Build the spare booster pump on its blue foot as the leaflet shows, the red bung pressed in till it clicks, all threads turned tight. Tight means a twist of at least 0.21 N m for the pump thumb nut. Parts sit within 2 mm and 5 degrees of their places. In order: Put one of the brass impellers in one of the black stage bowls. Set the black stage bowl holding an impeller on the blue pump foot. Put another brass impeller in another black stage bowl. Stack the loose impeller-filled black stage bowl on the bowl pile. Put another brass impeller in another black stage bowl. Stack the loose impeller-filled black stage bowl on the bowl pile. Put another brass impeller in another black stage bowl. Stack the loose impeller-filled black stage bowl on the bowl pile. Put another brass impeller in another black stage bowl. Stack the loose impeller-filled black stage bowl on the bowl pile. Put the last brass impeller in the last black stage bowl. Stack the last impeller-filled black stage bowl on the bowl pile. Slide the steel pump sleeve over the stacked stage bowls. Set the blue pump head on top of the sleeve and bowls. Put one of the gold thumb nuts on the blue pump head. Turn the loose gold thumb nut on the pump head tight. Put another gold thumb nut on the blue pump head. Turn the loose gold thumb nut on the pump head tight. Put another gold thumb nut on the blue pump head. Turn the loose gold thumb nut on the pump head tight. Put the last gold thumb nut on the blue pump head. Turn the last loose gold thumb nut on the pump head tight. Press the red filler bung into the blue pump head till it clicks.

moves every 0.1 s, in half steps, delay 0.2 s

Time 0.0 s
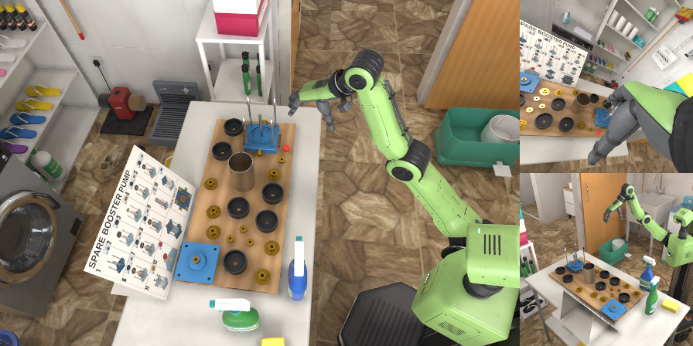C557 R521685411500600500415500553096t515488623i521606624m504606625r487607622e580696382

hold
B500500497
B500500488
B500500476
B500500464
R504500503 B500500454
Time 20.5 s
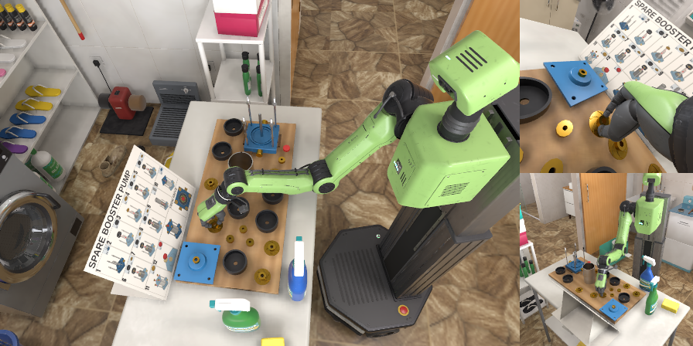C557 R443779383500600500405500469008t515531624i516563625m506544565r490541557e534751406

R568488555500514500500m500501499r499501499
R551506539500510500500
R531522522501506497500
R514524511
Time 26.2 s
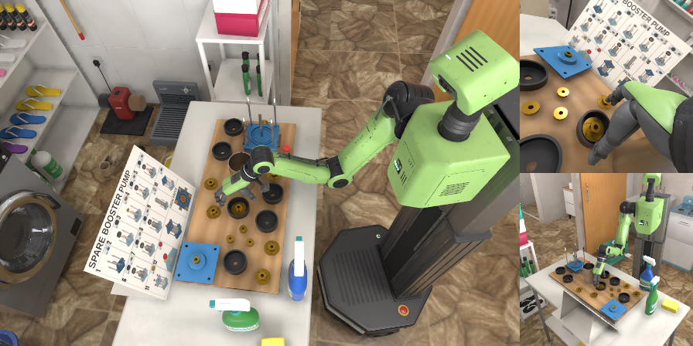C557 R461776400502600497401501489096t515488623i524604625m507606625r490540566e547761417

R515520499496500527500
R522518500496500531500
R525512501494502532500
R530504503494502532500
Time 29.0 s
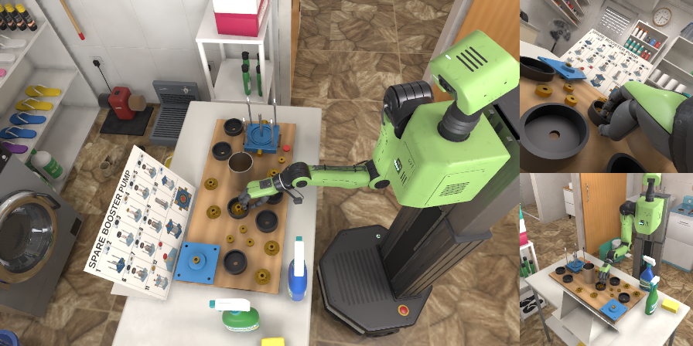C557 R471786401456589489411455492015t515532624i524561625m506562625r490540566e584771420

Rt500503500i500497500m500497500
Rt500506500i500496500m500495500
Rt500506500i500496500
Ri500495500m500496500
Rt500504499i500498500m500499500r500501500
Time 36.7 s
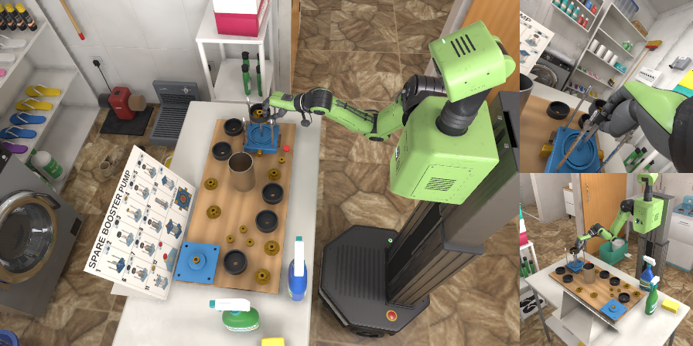C557 R491750473457589516421454542003t515538624i523556625m507556625r490543555e590762464

R500518500500498500500
R501538502500496500500
R503554501499496498500
R503558501499496498500
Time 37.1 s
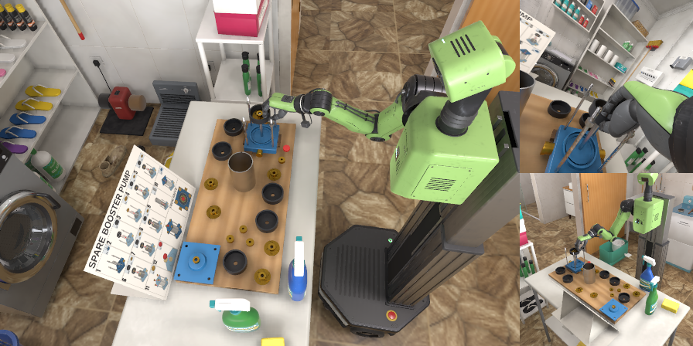C557 R491753473457589516421455541003t515538624i523556625m507556625r490543555e591762464

R501562502499494498500
R501562502
R501562502500496500500
R501558502500496500500
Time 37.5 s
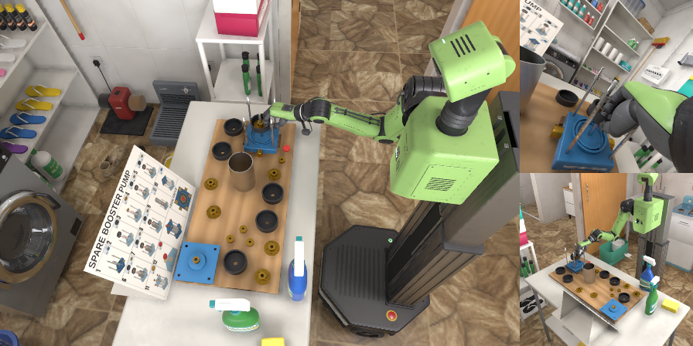C557 R491767474458590513419456538003t515538624i523556625m507556625r490543555e600764462

R501548502500496500500
R500532500500498500500
R502520499
R500510500500500500500
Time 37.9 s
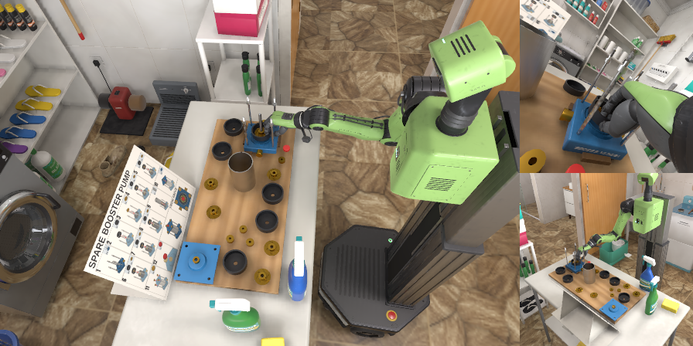C557 R491777474458590512417456536003t515538624i523556625m507556625r490543555e603765460

R500506500
hold
Rt501508498m499493497
hold
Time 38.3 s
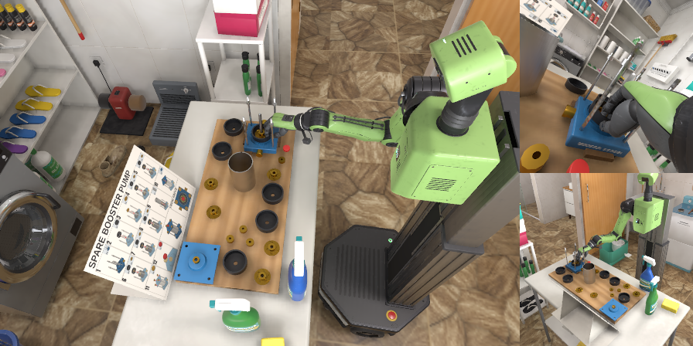C557 R492778474458590512417456536002t514539624i523557625m507556625r490543555e604765459

R500500500500500500500
hold
hold
hold
R500500500
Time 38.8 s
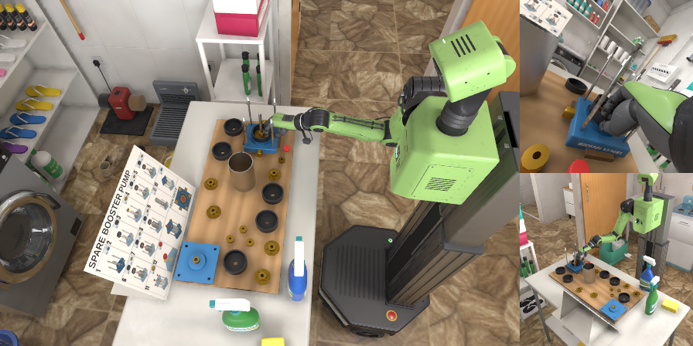C557 R492778474458590512417456536003t515539624i523557625m506556625r490543555e604765459

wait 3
Rm499494497
Rt501504499i500497499m500497499
Rt500499500i500501500m501500500
Rt500498500i500502500m500502500
Rt500497500i500503500m500503500
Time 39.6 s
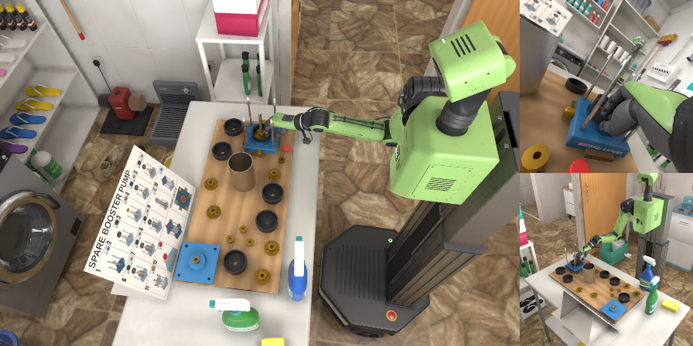C557 R492778474458590512417457536004t515539624i523558625m507556625r490543555e604765459

Rt500496500m499503499
hold
Rt500496501m500501500
Rt500496501i500499500
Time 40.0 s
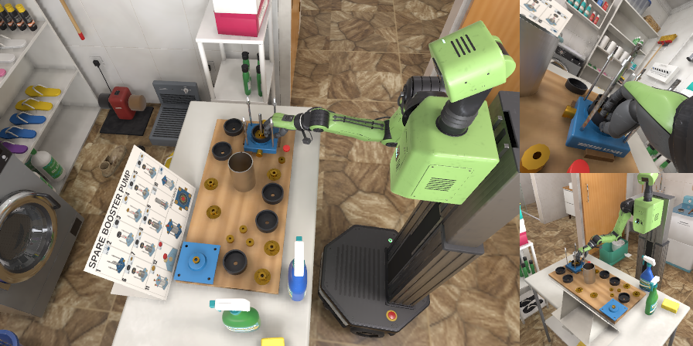C557 R492778474458590512417457536008t515537624i523560625m506560625r490543555e604765459

hold
Rt499495501
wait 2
R503490501t499495501
R506478499500502500500
R524476490500500500500t500501500
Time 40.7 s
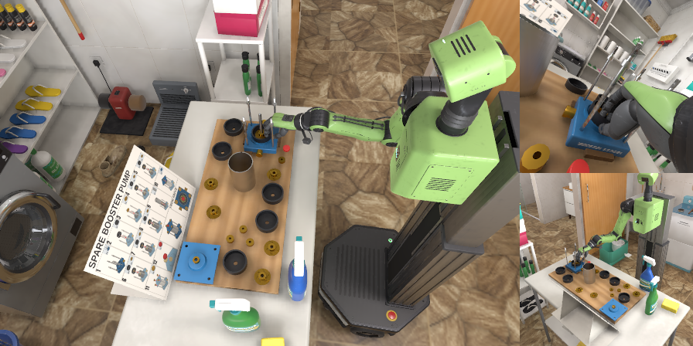C557 R492778474458590512417457536012t514533624i523560625m506560625r490543555e604765459

R545480482500498500500t501501500r500498504
R550484479500496500500i500501500r500499505
R540488482500496500500r500500506
R525494487m500501500r500499506
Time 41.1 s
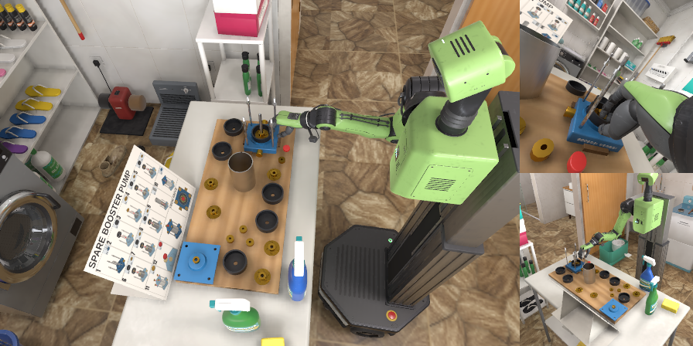C557 R498773471458590511417457535012t514533625i523560625m506560625r490542557e608763462

R512498494r500499505
Rr500498504
hold
hold
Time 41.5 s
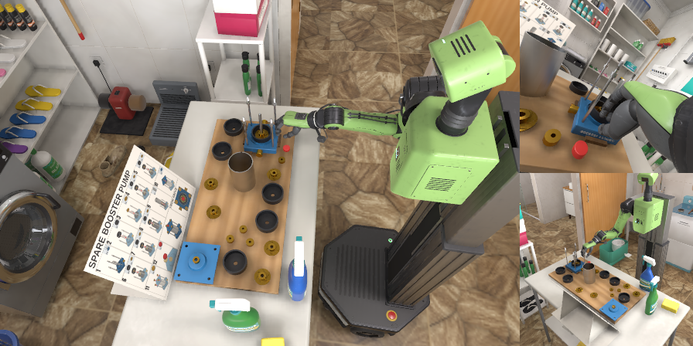C557 R503772469458590511417457534013t515533625i523561625m506561625r490541564e614761464

Rt500499500i500502501m500499500
Rt500490502i500513503m499494496
Rt500474502i497529502m499482476
Rt500462499i493538498m499482460
Rt500465497i494532496m501491459
Ri494518496m501499476
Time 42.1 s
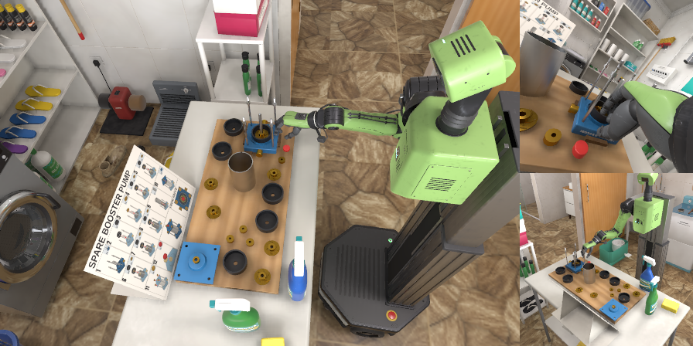C557 R503772469458590510416457534032t515517627i522581628m505547610r490540566e614761464

Rm501500491
Rm500501495
hold
hold
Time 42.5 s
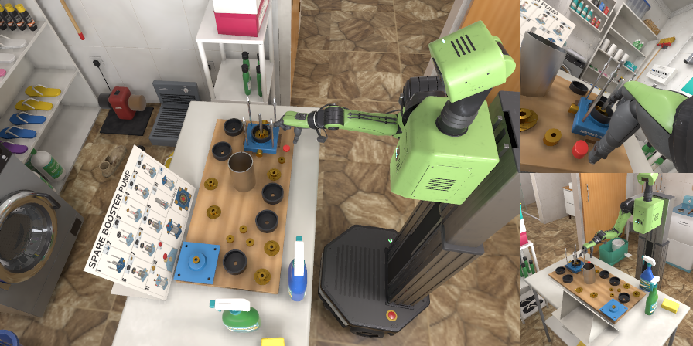C557 R503772469458590510416457534070t515489623i515605624m506542578r490540566e614761464

hold
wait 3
R516502501501500497500t500513502i500487502
R536504504501502493500t500516502i500483502
R557502507501502488500t500514501i500485501
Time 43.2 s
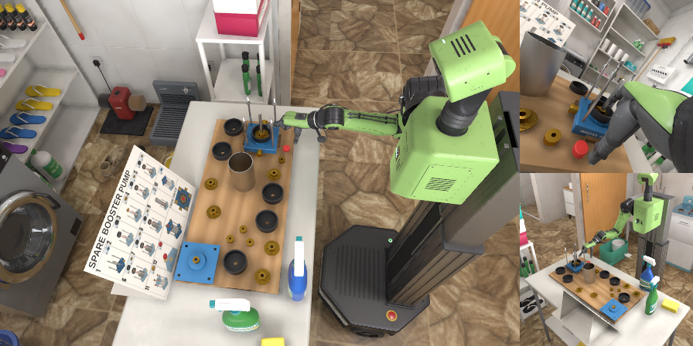C557 R503772469458590510416457534072t515488623i515606624m506544574r490540566e614761464

R572500506501502484500t500509500i500489500
R579500500502502481500t500508500i500489500
R576500495501500484500t500510500i500489500
R560498494500500487500t500510500i500489500
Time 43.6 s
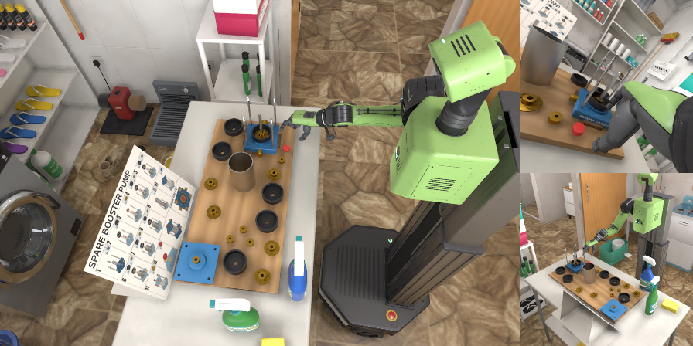C557 R517773471467594512413465535044t515506625i515586626m506544574r490540566e626751476

R540498495500500491500t500508500i500495500
R521500496500500496500t500508500i500494500
Rt500499499i500497499
Rt501503499i501491499m500500499r500500499
